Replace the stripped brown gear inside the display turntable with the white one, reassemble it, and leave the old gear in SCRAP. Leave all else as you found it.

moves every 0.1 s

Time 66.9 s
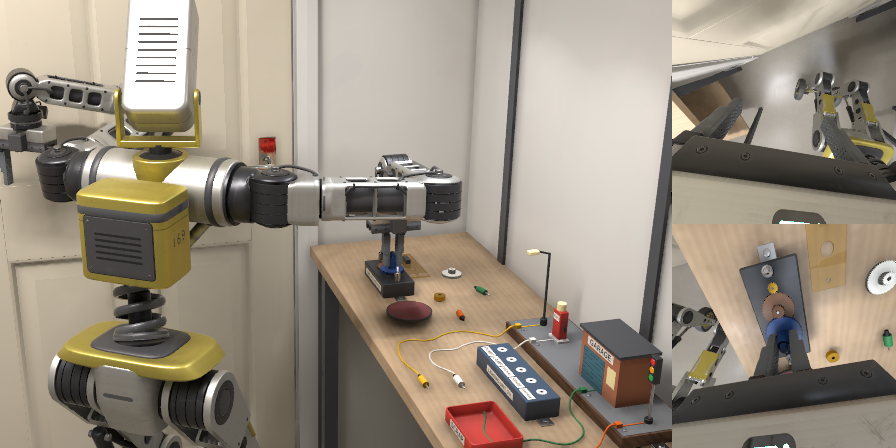C520 R534697734500600500596500526015e550635664 L341653732500600500595500468110e407618754

hold
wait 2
R500494500
R500487500
R500481500
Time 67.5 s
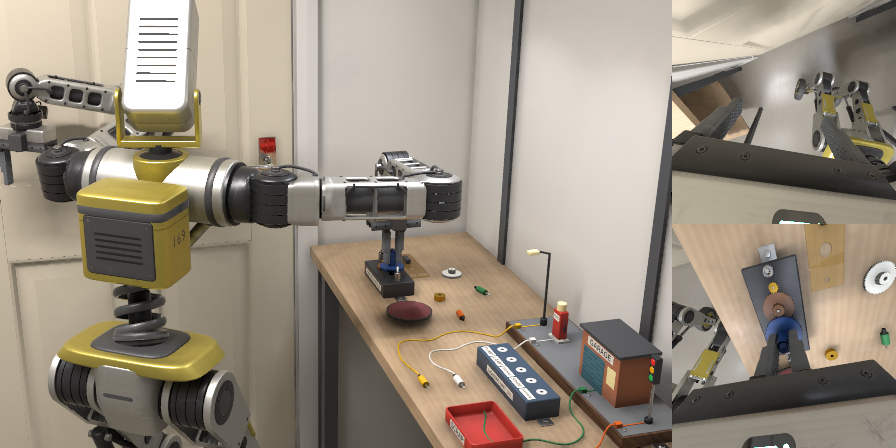C520 R534694734500600500596500526015e550635664 L341653732500600500595500468110e407618754

R502479500
R510483502
R520490504
R532500505
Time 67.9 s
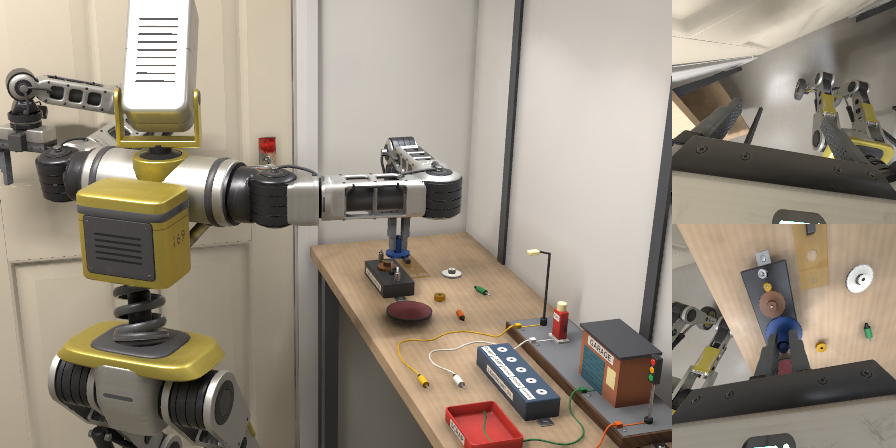C520 R538687735500600500596500526015e550633664 L341653732500600500595500468110e407618754

R539508506e500499502
R537519505
R530527504
R519530503
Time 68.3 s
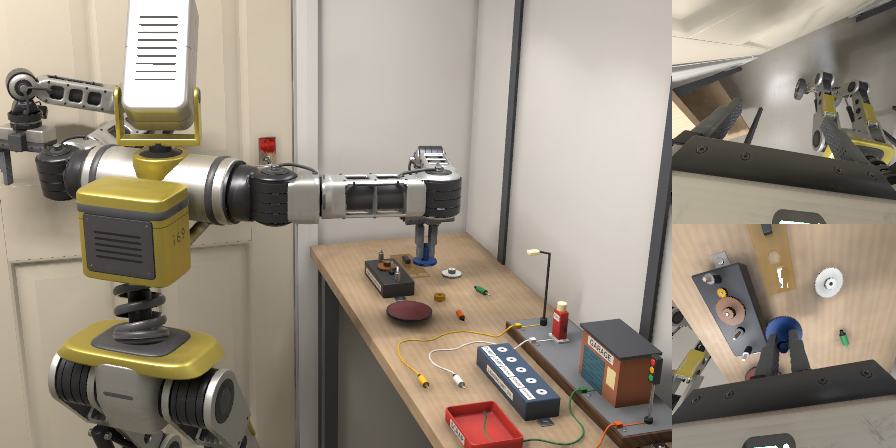C520 R553695737499600500596501526015e549634665 L341653732500600500595500468110e407618754

R510529502
R505525500
R502519500
R500512500
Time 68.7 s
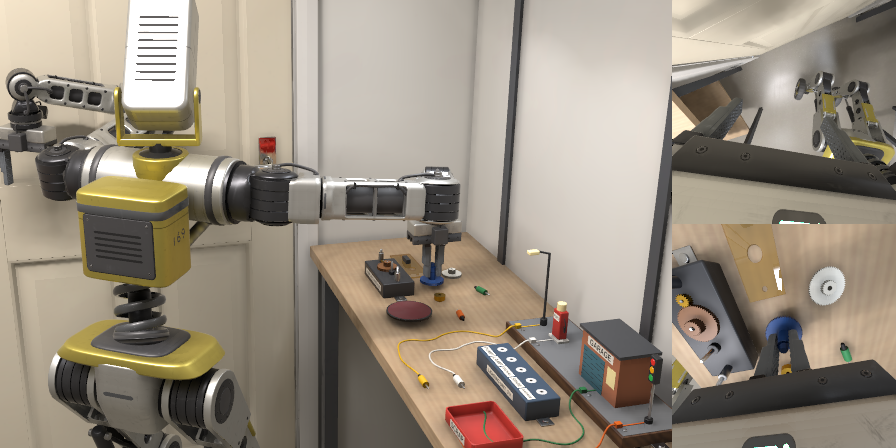C520 R556706738500600500596500526015e549637667 L341653732500600500595500468110e407618754

R499508500500500500516
R499504500
hold
R500500500
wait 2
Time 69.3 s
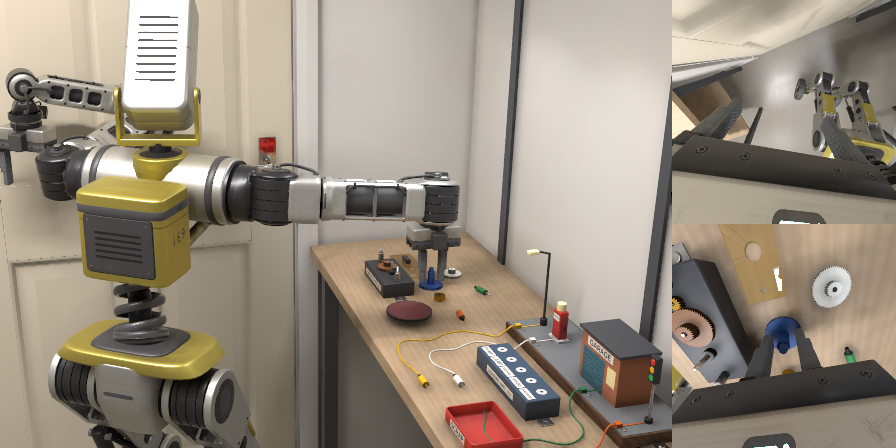C520 R556708738500600500596500526031e549638667 L341653732500600500595500468110e407618754

R500493500
R500486500
R500480500
R498478500
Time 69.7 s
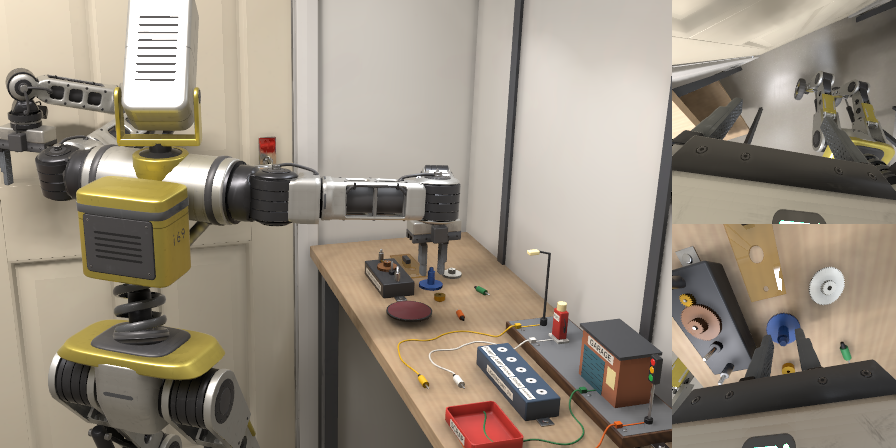C520 R556703738500600500596500526031e549637667 L341653732500600500595500468110e407618754

R491479502
R481483504
R467490507
R458496509e499497511
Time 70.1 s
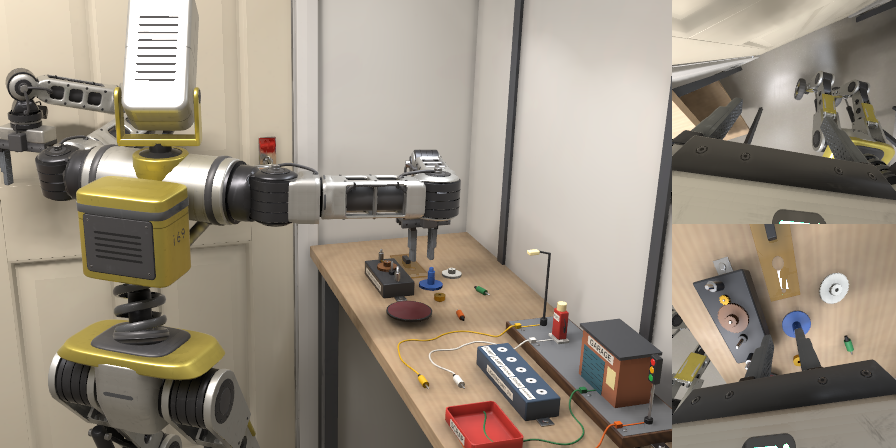C520 R548695739500600500596500526031e549635667 L341653732500600500595500468110e407618754

R458500508e498497512
R465503507e498499512
R476508505
R487512503
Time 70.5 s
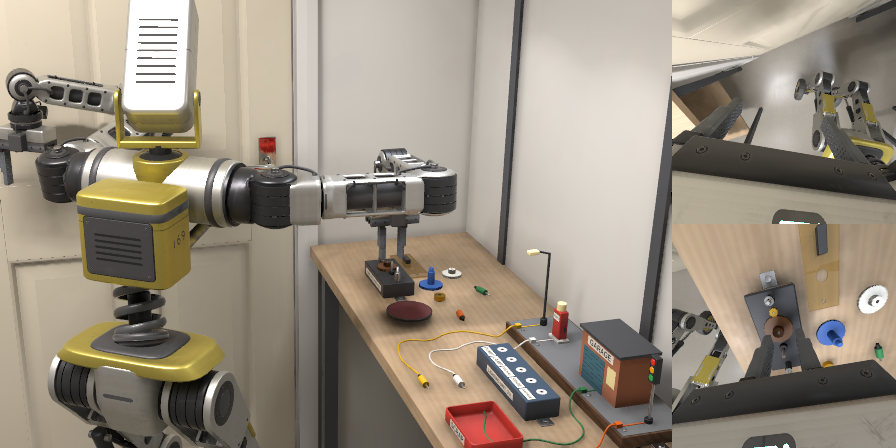C520 R533697742500600500597500526031e548635672 L341653732500600500595500468110e407618754

R495512501500500500500
R499510500
hold
hold
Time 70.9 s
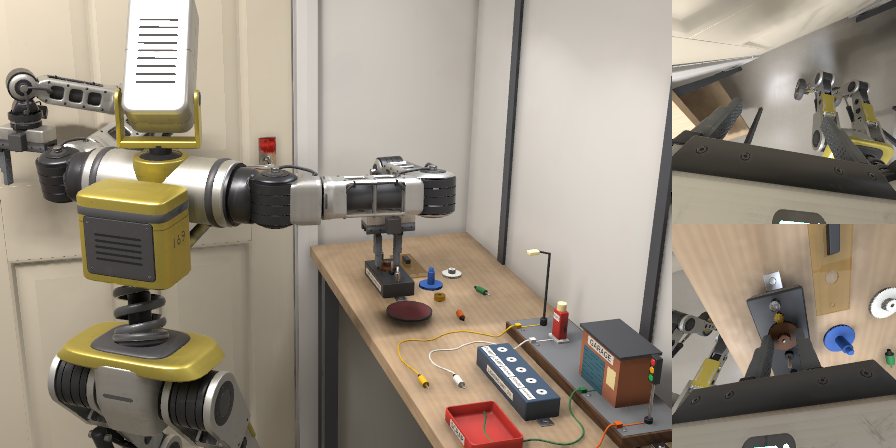C520 R532701743500600500597500526031e548636673 L341653732500600500595500468110e407618754

R500500500500500500469
hold
hold
hold
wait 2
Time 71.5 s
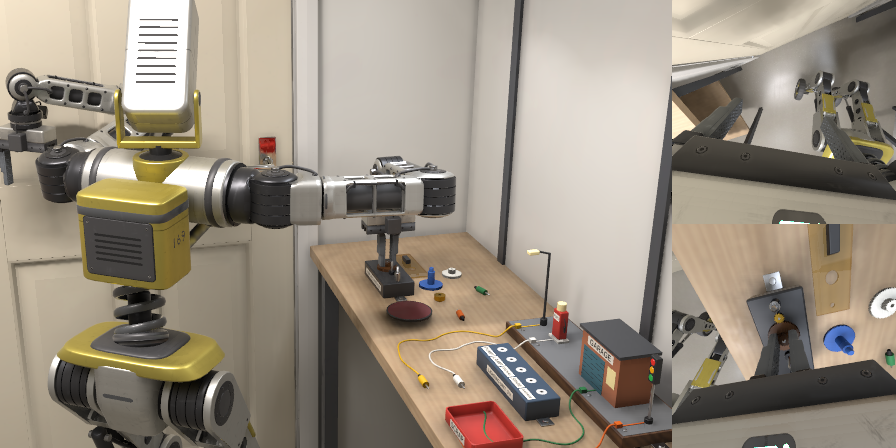C520 R532701743500600500597500526014e548636673 L341653732500600500595500468110e407618754

R500494500
R500486500
R500479500
R500477497
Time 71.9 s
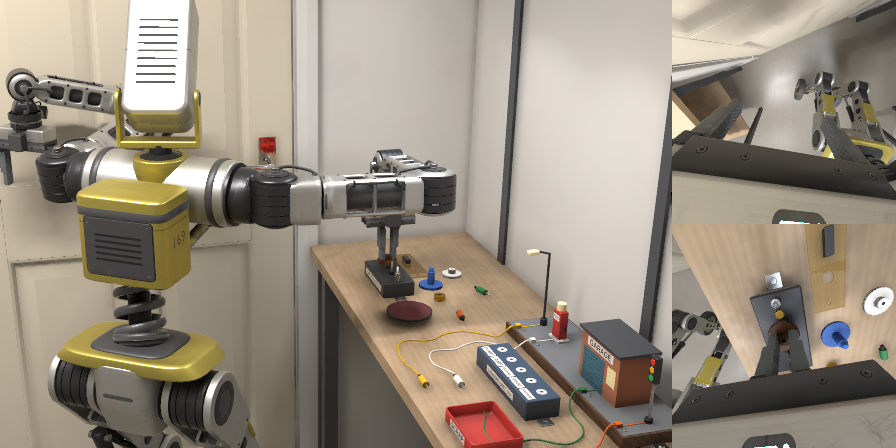C520 R532695743500600500597500526014e548634673 L341653732500600500595500468110e407618754

R504478483500501500500
R508483467500502500500
R510490455499503501500
R510496451499505501500
